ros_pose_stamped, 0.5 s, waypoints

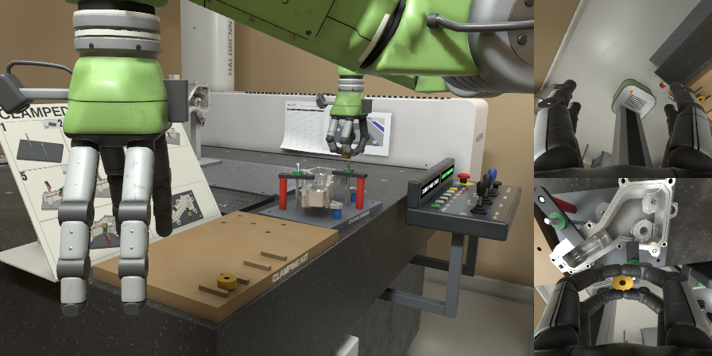R 444 -388 993, 0 1 -100, -26 -97 -1, 0, tips 19 -7 129, 18 5 130, -18 6 129, -18 -5 130. L 415 396 1025, 0 0 -100, 49 -87 0, 126, tips 18 74 147, 18 -74 147, -18 -74 147, -18 74 147. Base. Camera 174 664 1157, 40 -89 -20, -91 -42 2
right_pose: {position: {x: 0.4445, y: -0.3883, z: 0.9927}, orientation: {x: -0.992, y: 0.129, z: 0.000, w: 0.003}}
right_gripper: {position: 0.0000}
right_thumb: {thumb_x: 0.0186, thumb_y: -0.0068, thumb_z: 0.1293}
right_index: {index_x: 0.0184, index_y: 0.0047, index_z: 0.1295}
right_middle: {middle_x: -0.0184, middle_y: 0.0058, middle_z: 0.1292}
right_ring: {ring_x: -0.0184, ring_y: -0.0054, ring_z: 0.1297}
left_pose: {position: {x: 0.4149, y: 0.3964, z: 1.0251}, orientation: {x: -0.967, y: -0.256, z: -0.001, w: 0.000}}
left_gripper: {position: 0.1261}
left_thumb: {thumb_x: 0.0184, thumb_y: 0.0740, thumb_z: 0.1466}
left_index: {index_x: 0.0184, index_y: -0.0741, index_z: 0.1465}
left_middle: {middle_x: -0.0184, middle_y: -0.0741, middle_z: 0.1465}
left_ring: {ring_x: -0.0184, ring_y: 0.0741, ring_z: 0.1465}
base: {forward: 0.0000, left: 0.0000, turn_left: 0.000}

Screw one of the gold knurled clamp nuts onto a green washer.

right_pose: {position: {x: 0.4433, y: -0.4087, z: 0.9884}, orientation: {x: -0.994, y: 0.110, z: 0.000, w: -0.002}}
right_thumb: {thumb_x: 0.0185, thumb_y: 0.0000, thumb_z: 0.1251}
right_index: {index_x: 0.0184, index_y: -0.0063, index_z: 0.1231}
right_middle: {middle_x: -0.0184, middle_y: -0.0050, middle_z: 0.1230}
right_ring: {ring_x: -0.0184, ring_y: 0.0066, ring_z: 0.1225}
left_pose: {position: {x: 0.4146, y: 0.3963, z: 1.0249}, orientation: {x: -0.967, y: -0.256, z: 0.000, w: 0.000}}
base: {forward: 0.0000, left: 0.0001, turn_left: 0.000}
